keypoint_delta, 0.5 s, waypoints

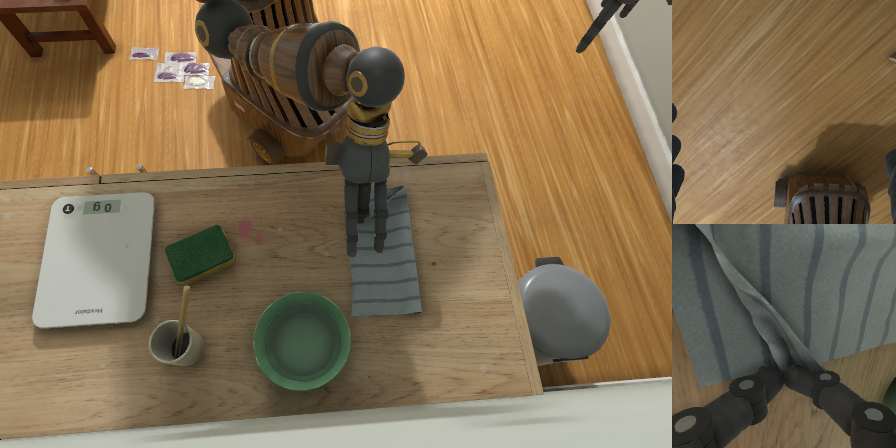R 44 684 299, -7 90 -44, 17 -42 -89, 0, tips 0 -9 145, 23 78 145, 0 7 146, -23 89 140. L 581 723 759, 0 100 0, -65 0 -76, 126, tips 0 76 145, 23 -74 147, 0 -74 147, -23 -74 147. Camera 713, 2 93 38, 100 -2 0

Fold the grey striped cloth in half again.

R499498499t500505497i500503498m500493496r500502498 L500500500
